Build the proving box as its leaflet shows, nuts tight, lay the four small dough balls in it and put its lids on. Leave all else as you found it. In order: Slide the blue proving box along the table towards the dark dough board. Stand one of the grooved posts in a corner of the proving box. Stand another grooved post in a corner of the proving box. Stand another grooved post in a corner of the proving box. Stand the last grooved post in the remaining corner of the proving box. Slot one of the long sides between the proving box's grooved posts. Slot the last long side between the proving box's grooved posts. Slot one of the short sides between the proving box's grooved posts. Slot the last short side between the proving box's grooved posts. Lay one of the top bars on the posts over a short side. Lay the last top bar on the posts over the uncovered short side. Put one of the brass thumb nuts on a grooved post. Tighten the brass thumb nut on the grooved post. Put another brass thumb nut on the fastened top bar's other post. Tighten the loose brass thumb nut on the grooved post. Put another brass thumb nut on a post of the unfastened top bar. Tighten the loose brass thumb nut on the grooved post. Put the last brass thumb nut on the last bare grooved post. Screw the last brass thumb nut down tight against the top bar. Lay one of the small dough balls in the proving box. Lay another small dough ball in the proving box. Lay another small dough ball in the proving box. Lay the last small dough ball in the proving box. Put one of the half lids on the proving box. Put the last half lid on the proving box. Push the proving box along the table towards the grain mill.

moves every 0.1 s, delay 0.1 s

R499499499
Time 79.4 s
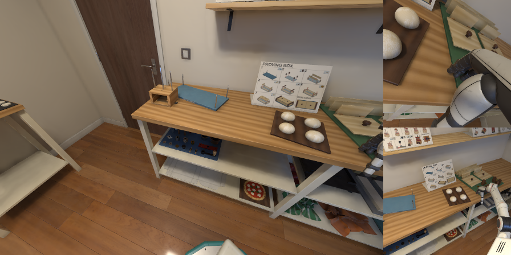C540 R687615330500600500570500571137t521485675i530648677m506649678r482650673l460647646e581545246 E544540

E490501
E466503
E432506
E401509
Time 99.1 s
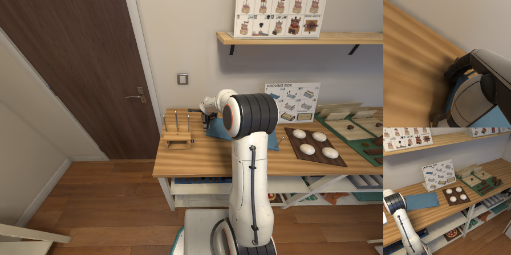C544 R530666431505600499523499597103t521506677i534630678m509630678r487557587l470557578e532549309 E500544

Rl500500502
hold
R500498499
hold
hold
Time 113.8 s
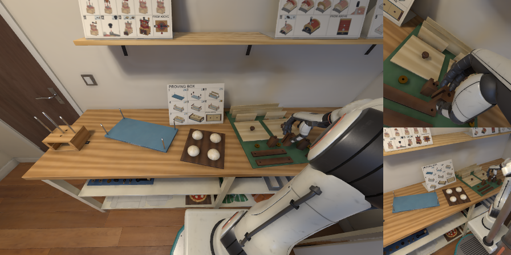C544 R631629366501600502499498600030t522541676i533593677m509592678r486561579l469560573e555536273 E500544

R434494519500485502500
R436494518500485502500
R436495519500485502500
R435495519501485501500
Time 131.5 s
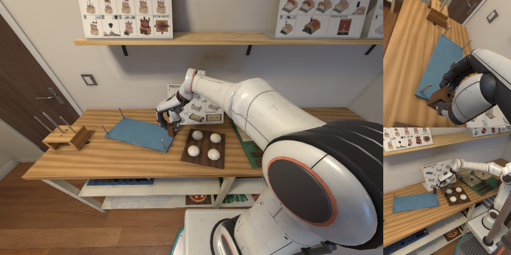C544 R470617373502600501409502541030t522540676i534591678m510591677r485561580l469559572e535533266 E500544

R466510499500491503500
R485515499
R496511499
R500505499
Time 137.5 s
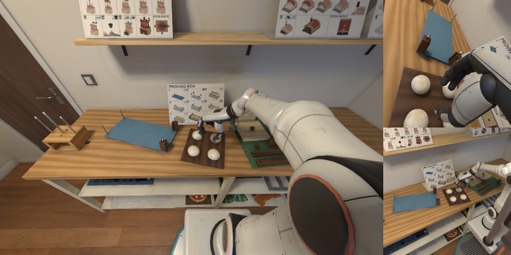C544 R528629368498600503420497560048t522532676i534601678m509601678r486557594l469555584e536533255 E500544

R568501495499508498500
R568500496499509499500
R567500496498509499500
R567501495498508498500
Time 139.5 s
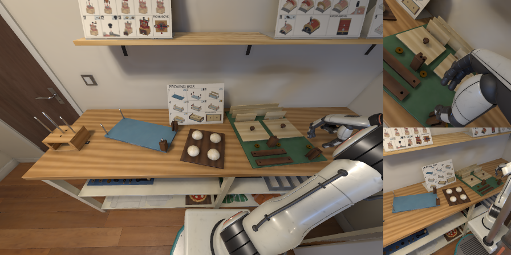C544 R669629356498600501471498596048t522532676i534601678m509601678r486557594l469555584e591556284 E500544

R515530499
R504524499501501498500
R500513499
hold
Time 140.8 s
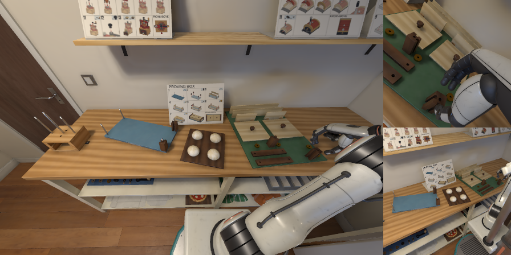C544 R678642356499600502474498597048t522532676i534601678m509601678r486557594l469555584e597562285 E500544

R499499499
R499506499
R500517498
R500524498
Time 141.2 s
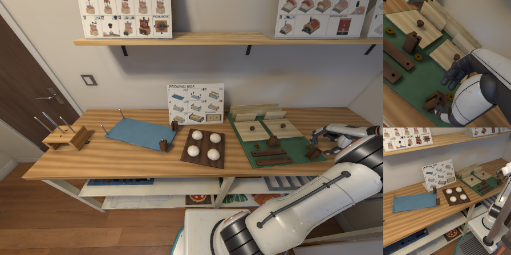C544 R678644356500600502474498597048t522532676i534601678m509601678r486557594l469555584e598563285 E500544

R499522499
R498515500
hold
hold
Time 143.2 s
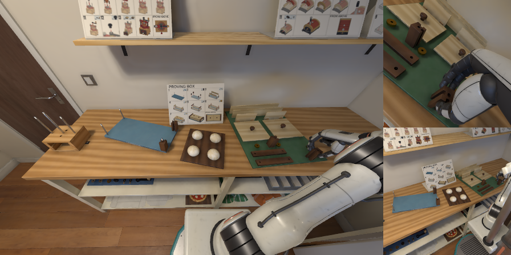C544 R678653355499600502474498597030t522540676i534590678m509591678r486558586l470557577e599564285 E500544

R499494500r500501496l500501497
R499484500
R499475499r500501497l500501498
R499470499499500500500
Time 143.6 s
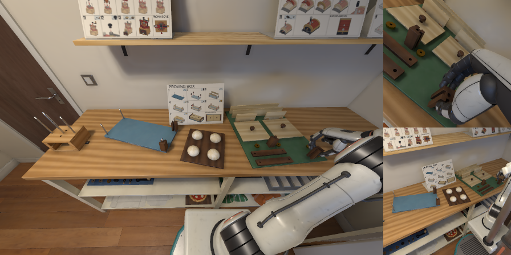C544 R678648355500600502474498597030t522540676i534590678m509591678r486559581l469558574e598564285 E500544

R499472499r499502498l500501499
R499477500
R499487500
hold
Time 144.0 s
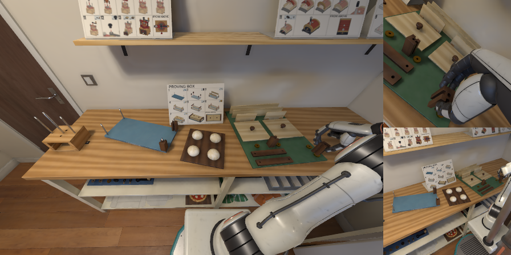C544 R678638355500600501474499597030t522540676i534590678m509591678r486560580l469560572e597562285 E500544

R499499499
hold
hold
R499496499
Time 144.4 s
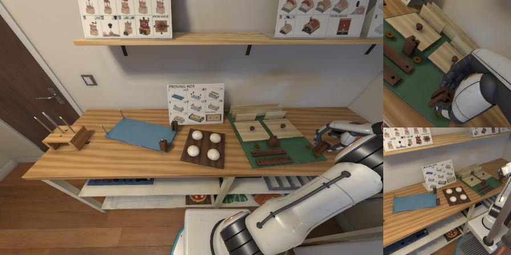C544 R678638355499600501474499597030t522540676i534590678m509591678r486560580l469560572e597562285 E500544

R499490500e500491500
R499481500e501482500
R499476500e500477500
R499476499e500478500
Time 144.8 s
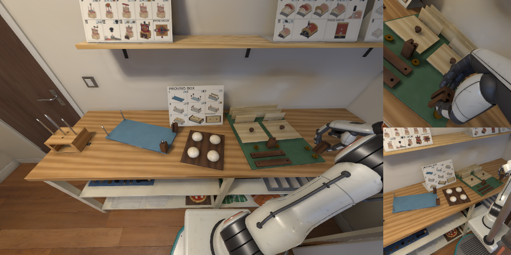C544 R678637355499600501474499597030t522540676i534590678m509591678r486560580l469560572e597563285 E500544

R499478499e500479500
R499484499e500484500
hold
hold
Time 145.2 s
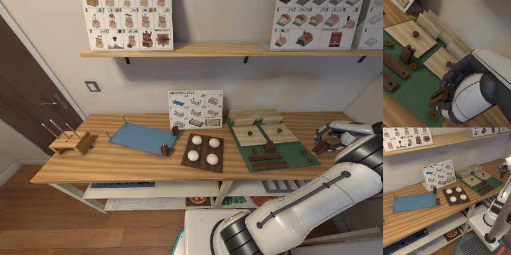C544 R678638355499600501474499597030t522540676i534590678m509591678r486560580l469560572e597562285 E500544

hold
hold
hold
hold
B500505500
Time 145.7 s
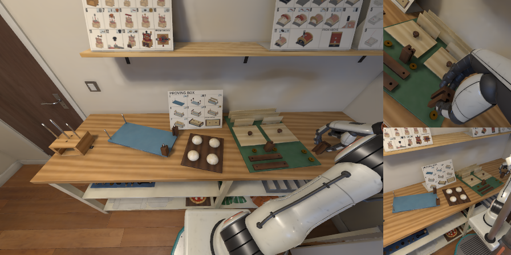C544 R678638355499600501474499597030t522540676i534590678m509591678r486560580l469560572e597562285 E500544

B500512500
B500521500
B500529500
B500537500
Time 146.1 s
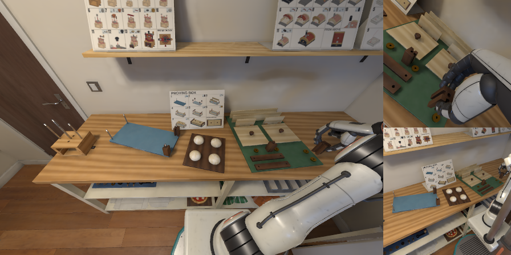C544 R678638355499600501474499597030t522540676i534590678m509591678r486560580l469560572e596562285 E500544

B500544500
B500551500
B500556500
B500561500
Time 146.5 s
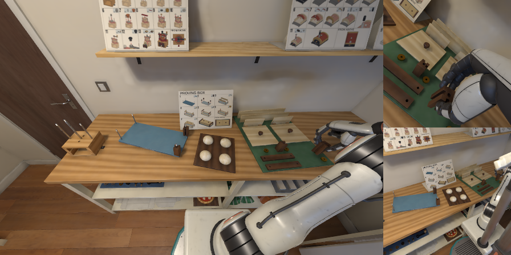C544 R678638355499600501474499597030t522540676i534590678m509591678r486560580l469560572e597562285 E500544

B500566500
B500569500
B500570500
B500570500
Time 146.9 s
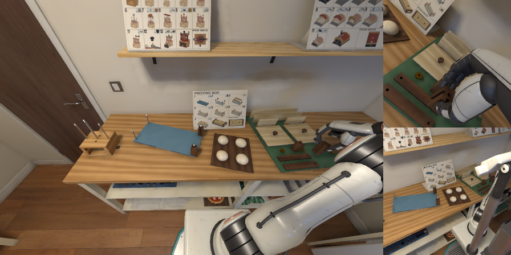C544 R678638355499600501474499597030t522540676i534590678m509591678r486560580l469560572e597562285 E500544

B500572500
B500572500
R498497500 B500569500
B500566500
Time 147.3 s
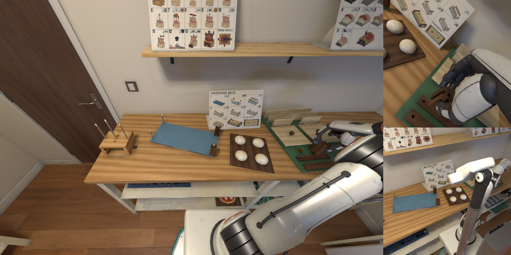C544 R678637355499600501474499597030t522540676i534590678m509591678r486560580l469560572e597562285 E500544

B500561501
B500557501
B500551500
B500545500
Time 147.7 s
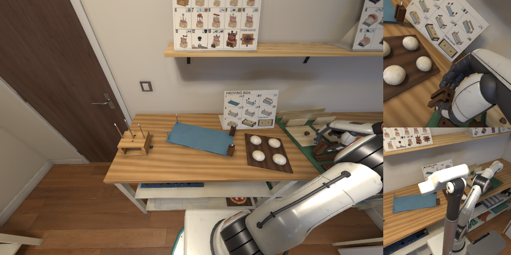C544 R679637355499600501474499597030t522540676i534590678m509591678r486560580l469560572e598562285 E500544

B500538500
B500530500
B500523500
B500515500
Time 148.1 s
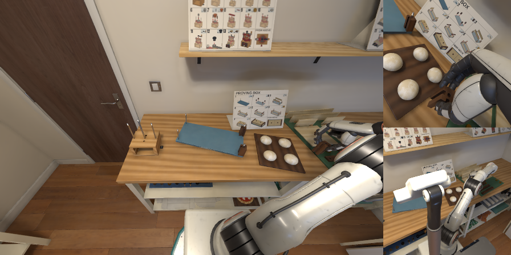C544 R679637355500600501474499597030t522540676i534590678m509591678r486560580l469560572e597562285 E500544

hold
hold
hold
hold
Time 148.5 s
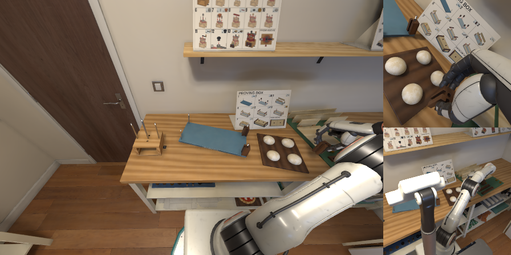C544 R679637355500600501474499597030t522540676i534590678m509591678r486560580l469560572e597562285 E500544

hold
R487498504500498500500
R475498510500496500500
R460498516500494500500
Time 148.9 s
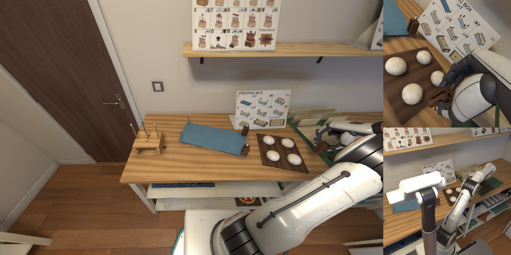C544 R677637356499600501473499596030t522540676i534590678m509591678r486560579l469560572e596561285 E500544

R449498520500493500500
R441497524500492500500
R437497525500491500500
R436497526500491501500
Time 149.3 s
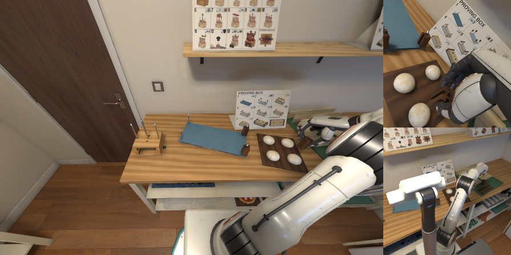C544 R657637365500600501464499593030t522540676i534590678m509591678r486560579l469560572e585553286 E500544

R437497525500491501500
R436497526501490501500
R436497526501490501500
R437497525500491501500
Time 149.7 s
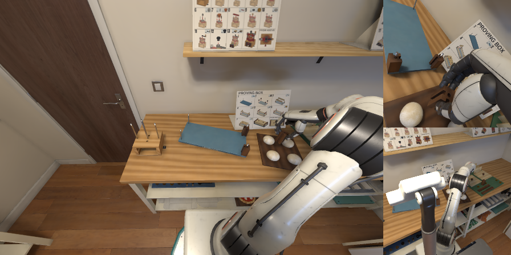C544 R630636377500600501451499587030t522540676i534590678m509591678r486560579l469560572e572546288 E500544

R437497525500491501500
R436497526501491501500
R437497526501490501500
R438498525501491501500
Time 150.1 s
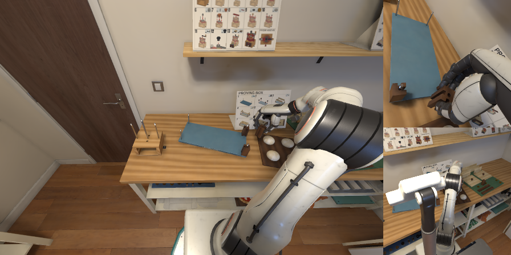C544 R603636389500600501440499580030t522540676i534590678m509591678r486560579l469560572e563543290 E500544

R437498525501491501500
R438497525501491501500
R437497526501490502500
R437497526501491502500
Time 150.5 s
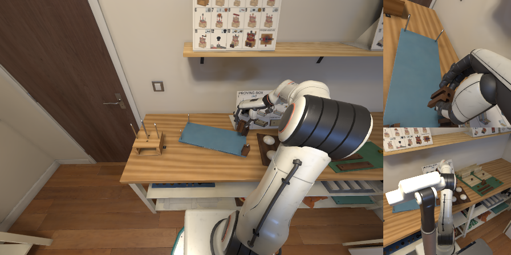C544 R577635400500600500429500570030t522540676i534590678m509591678r486560579l469560572e556542294 E500544

R438497526501491501500
R438497526501491501500
R438497526502491501500
R438498525502491501500
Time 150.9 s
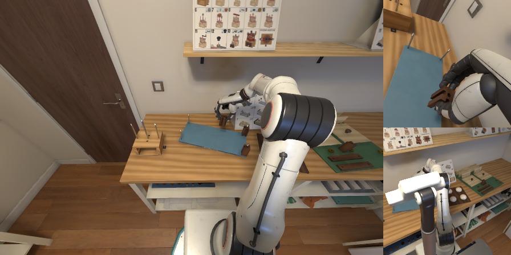C544 R550634412499600500420499560030t522540676i534590678m509591678r486560579l469560572e550545301 E500544

R439497525501491501500
R437497527501491501500
R439498527501491502500
R439498526502491502500
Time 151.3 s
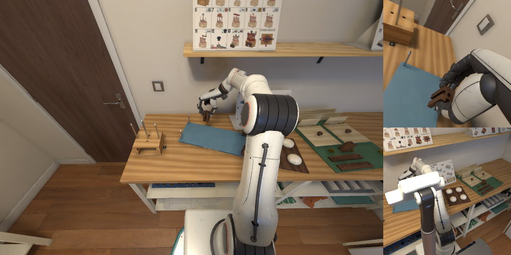C544 R523634424499600500412500548030t522540676i534590678m509591678r486560579l469560572e543551312 E500544

R442498526502492501500
R453499528501493501500
R465502530501495502500
R480504529502497502500
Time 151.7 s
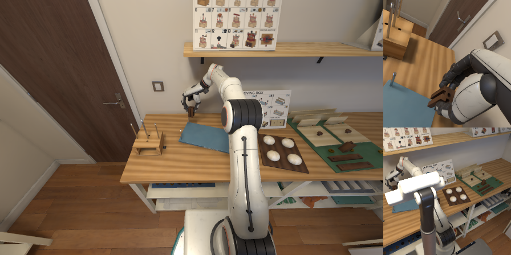C544 R499633436499600500407499536030t522540676i534590678m509591678r486560579l469560572e535564326 E500544

R491504526
R500504518
R503502508501501501500
hold
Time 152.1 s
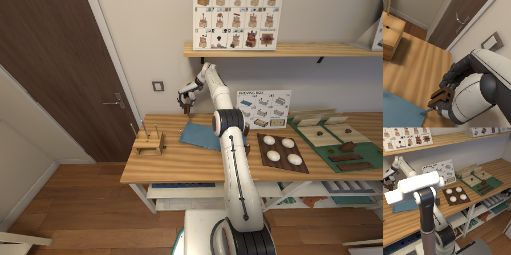C544 R493636447498600500406498533030t522540676i534590678m509591678r486560579l469560572e533580337 E500544

hold
hold
hold
hold
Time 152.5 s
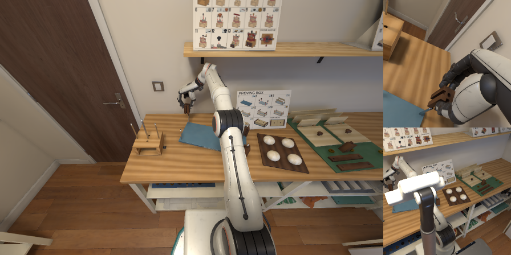C544 R493636448498600501406497534030t522540676i534590678m509591678r486560579l469560572e533580337 E500544

R503498498
hold
hold
hold
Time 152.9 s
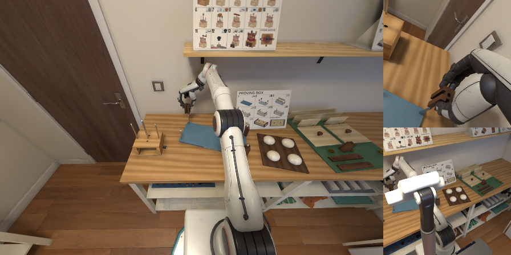C544 R494635447497600501406497534030t522540676i534590678m509591678r486560579l469560572e533580337 E500544

R505500498
R509501498499500499500
R508501498
hold
hold
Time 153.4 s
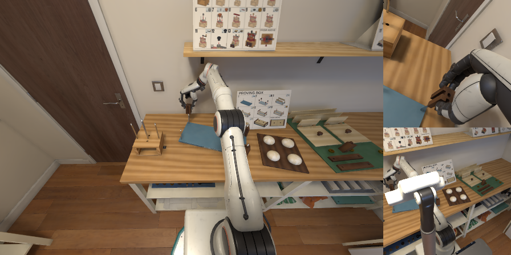C544 R496636447498600500406498534030t522540676i534590678m509591678r486560579l469560572e534580337 E500544

hold
R500498499
R500499499
R500502499500499501500
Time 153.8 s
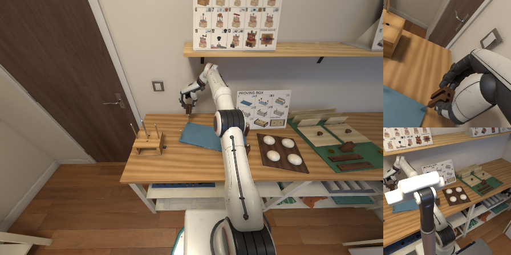C544 R496636447498600500406498534030t522540676i534590678m509591678r486560579l469560572e534580337 E500544

R500506498
R500508498
R500507499
R501503499
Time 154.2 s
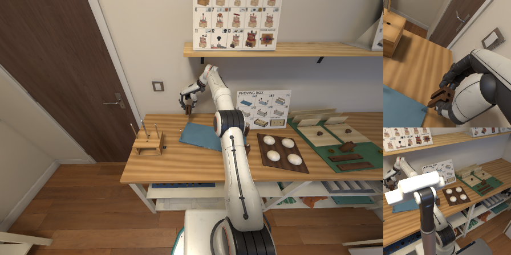C544 R495639447498600500406498533030t522540676i534590678m509591678r486560579l469560572e534581337 E500544

hold
R501499498501500500500
hold
hold
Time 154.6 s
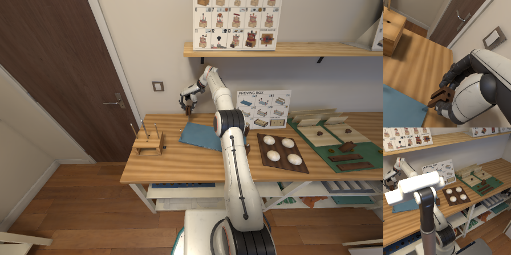C544 R496640447498600500406498533030t522540676i534590678m509591678r486560579l469560572e534580337 E500544

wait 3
R500498498
hold
hold
R500499499
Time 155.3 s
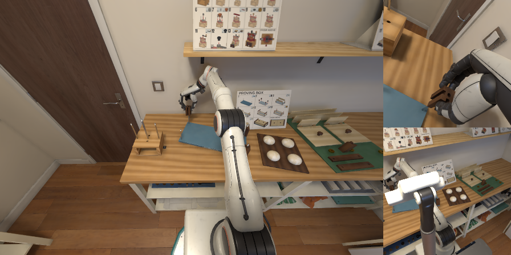C544 R495640447498600501406498533030t522540676i534590678m509591678r486560579l469560572e534580337 E500544

hold
R500505499
R500514499
R500525499
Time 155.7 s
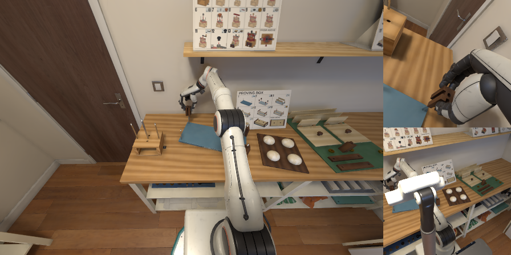C544 R495641447498600501406498533030t522540676i534590678m509591678r486560579l469560572e534580337 E500544

R500533500
R500536500
R500534500
R500528499
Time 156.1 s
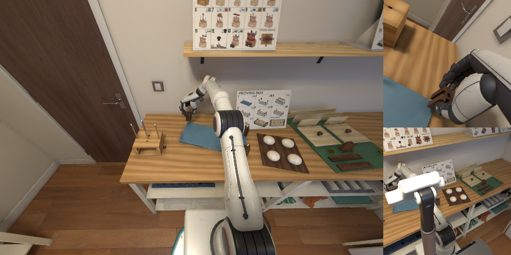C544 R495656447498600500406498533030t522539677i534590678m509591678r486560579l469560572e534581338 E500544

R500520499
R499510499t502517496i499492498m499492497
R499503499t499500500i500499500m500499500
Rt500499500i500501500m500501500
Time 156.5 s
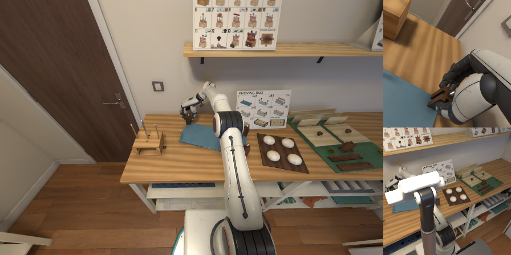C544 R495664447498600500406498533031t522538677i534590678m508591678r486560579l469560572e534583339 E500544

R500500499t500499500i500502500m500502500
Rt500500499i500503500m500503500
Rt500499500i500503500m500503500
Rt500494500i500509500m500508500r500500504l501497503
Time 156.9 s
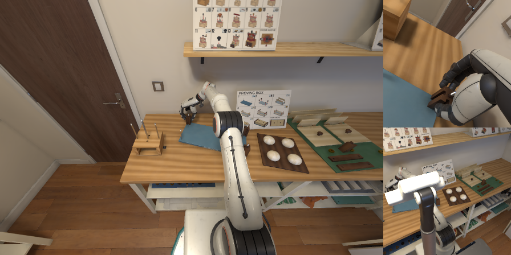C544 R495664447498600501406498533037t522535677i534593678m509593678r486560579l469560572e534583339 E500544

Rt500494500r500498505l500498504
Rt500496500r501496506l501497508
R501498499t500501500m500502500r500498508l501499505
hold
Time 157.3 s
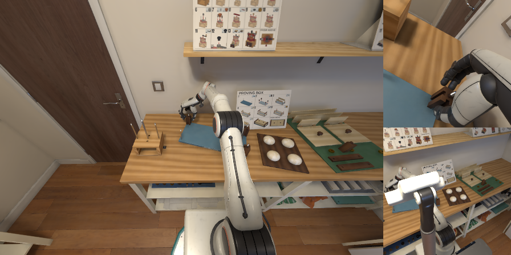C544 R495664447498600501406498533050t522530677i534601678m509600678r486557586l469556579e534583339 E500544

Rr500501505l500500502
Rr500500503l500500502
Rt499500500r500500503l500500502
Rl501500502
R501493499l501500502
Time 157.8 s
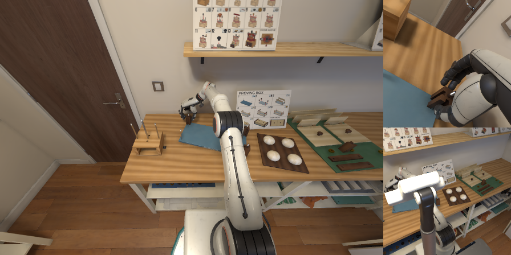C544 R495664447498600501406498533048t522532677i534601678m509601678r486557593l469556582e534583339 E500544

R500483499
R501471496l500499501
R502462492
R504462485
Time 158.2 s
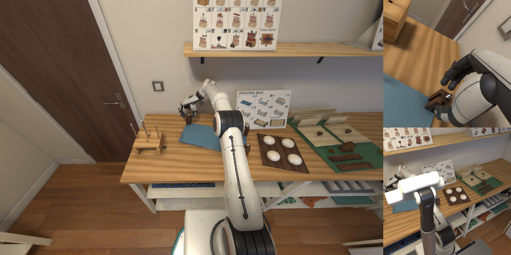C544 R495657447498600501406498533048t521532677i534601678m509601678r486557594l470556584e534581337 E500544

R506469475
R507478472l501500500
R505485478
R503492487
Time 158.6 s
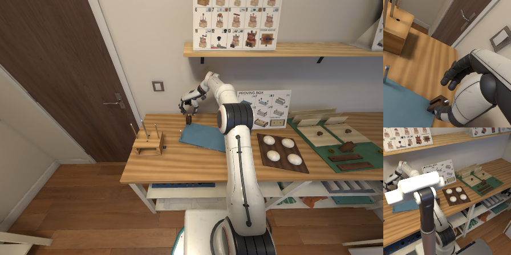C544 R497644439498600502406497533048t521532677i534601678m509601678r486557594l469555584e535567329 E500544

R502497494
hold
hold
B500499500
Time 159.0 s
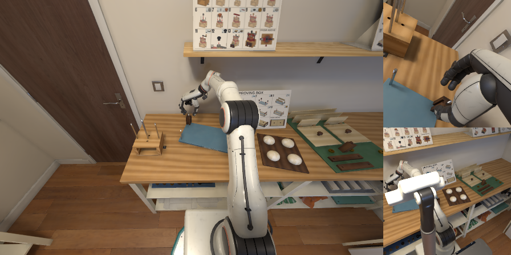C544 R497642435498600501406497533048t521532677i534601678m509601678r486557594l470555584e535564326 E500544

B500493500
B500481500
B500468500
B500455500
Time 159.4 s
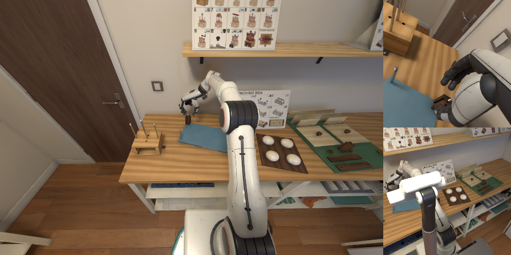C544 R498642435498600501406498533048t521532677i534601678m509601678r486557594l470555584e536564326 E500544

B500446500
B500440500
B500438500
B500439500
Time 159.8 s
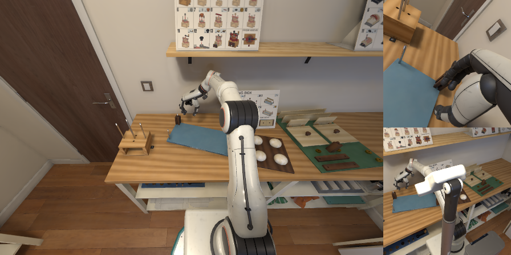C544 R498642435498600501406498533048t521532677i534601678m509601678r486557594l470555584e535564326 E500544

B500441499
B500449499
B500457500
B500470500
